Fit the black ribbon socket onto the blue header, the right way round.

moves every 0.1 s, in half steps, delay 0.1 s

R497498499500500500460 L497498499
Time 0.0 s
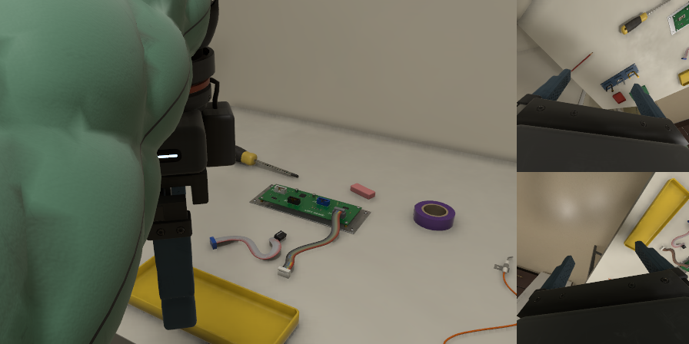C527 R484559327500600500483500598110e471522203 L452533499500600500517500402110e423449379

R499498507500508500460
R502502517500522500460
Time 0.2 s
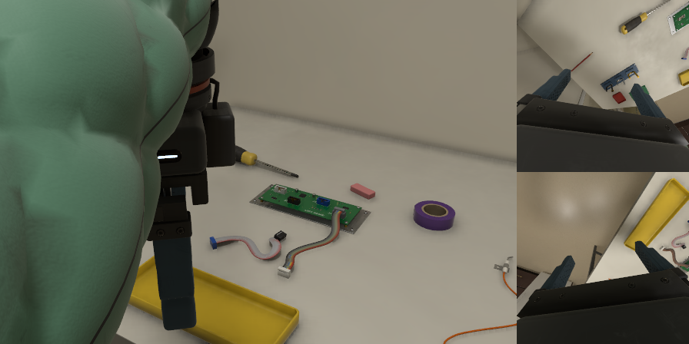C527 R484559327500600500484500599102e472522204 L452533499500600500517500402110e423449379

R505506529500540500460
R507510542500558500460
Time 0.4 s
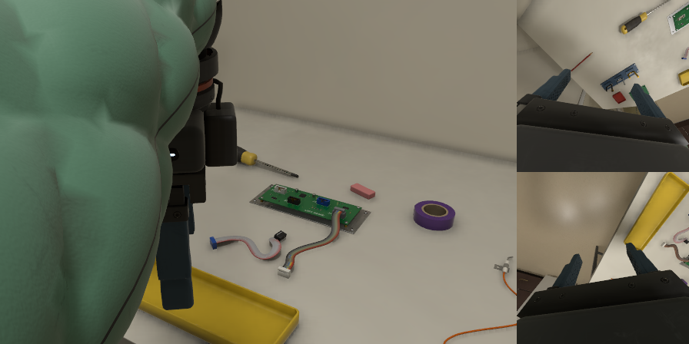C527 R485560331500600500503500600062e473521206 L452533499500600500517500402110e423449379

R509512550500566500463e519490547 L496498502
R509512550499570498500 L496498502
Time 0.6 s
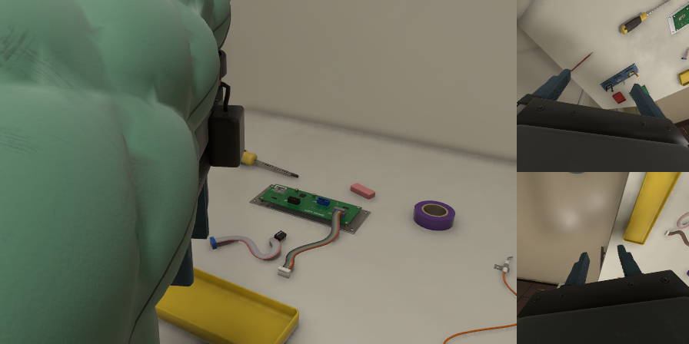C527 R486561335499600500521500598032e474520211 L452533499500600500517500402110e423449379

R509512550501570497500
R508514548502570499500
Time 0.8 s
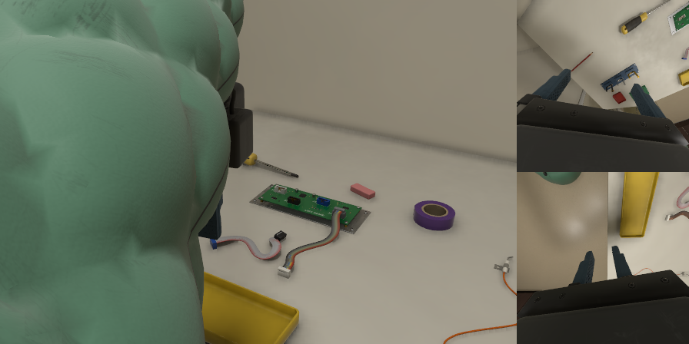C527 R487563341500600500550500586033e476518215 L452533499500600500517500402110e423449379

R509514550502570499500
R511514549500568500500e516496550
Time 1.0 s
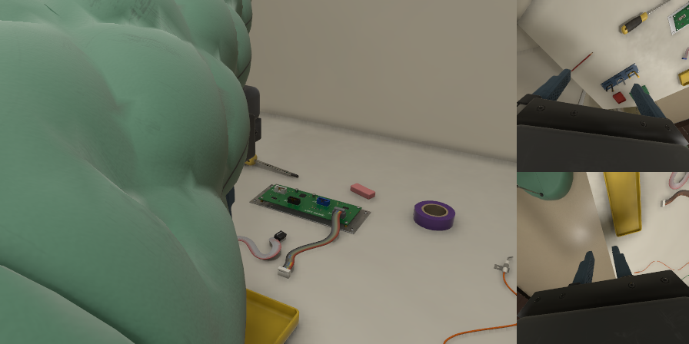C527 R488564345500600500566500575033e477518220 L452533499500600500517500402110e423449379

R511516549500570500500e514492551
R508516548500570500500
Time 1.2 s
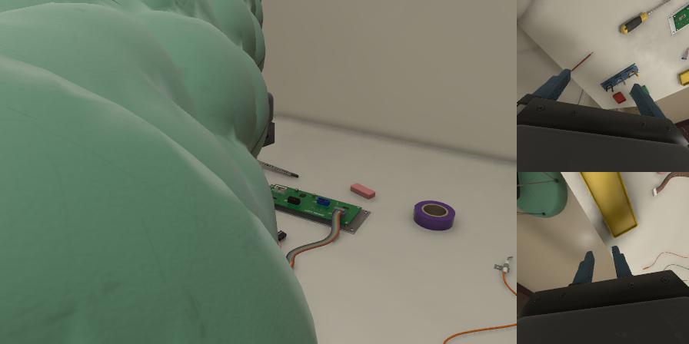C527 R490567352500600500586500551033e478516225 L452533499500600500517500402110e423449379

R508516548502570499500
R508516548502568499500
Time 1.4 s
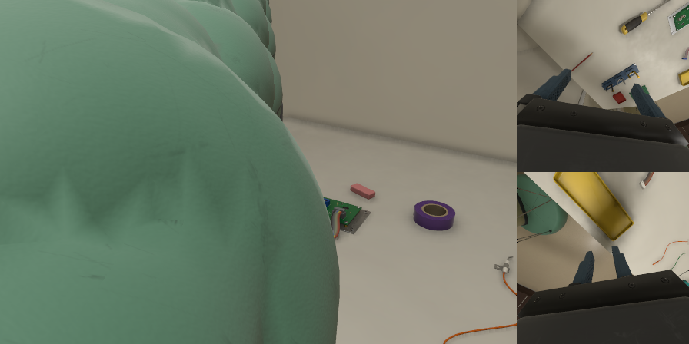C527 R490568356500600500594500535033e480515230 L452533499500600500517500402110e423449379

R511518549502570499500
R510518547499570498500e511498558
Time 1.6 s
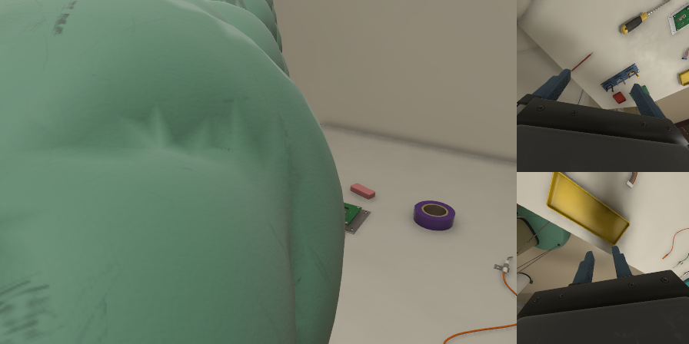C527 R492571362500600500600500504033e481515235 L452533499500600500517500402110e423449379

R511518549499570498500e509496554
R511518549500570500500e508498557
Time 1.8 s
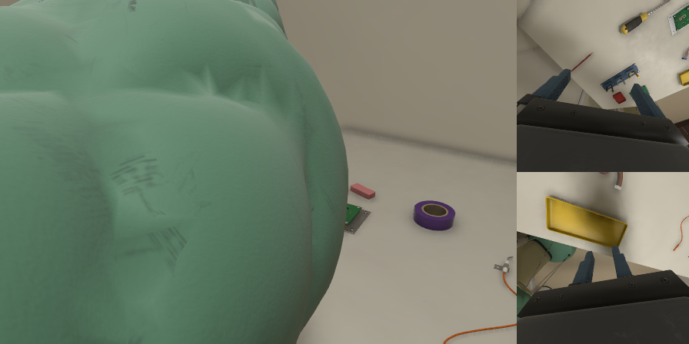C527 R493573366500600499599500485033e481513241 L452533499500600500517500402110e423449379

R510520547502570499500
R510520547502572499500
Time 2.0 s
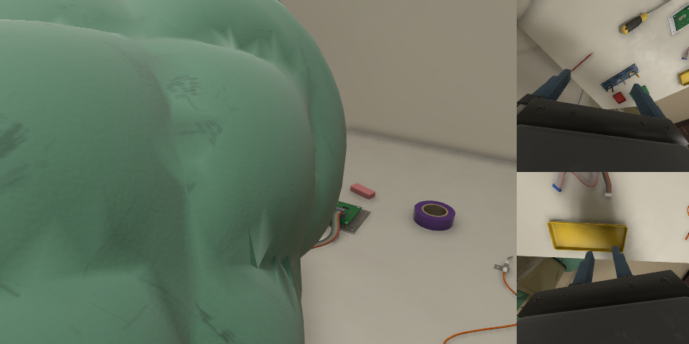C527 R494576372500600500589500455033e482513246 L452533499500600500517500402110e423449379

R510520547502570499500
R510522547500568500500
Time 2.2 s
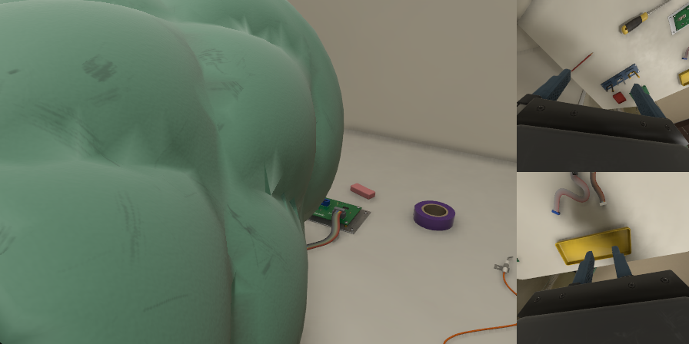C527 R495577376500600500580500439033e482513251 L452533499500600500517500402110e423449379

R510524547500570500500
R510524547499570498500
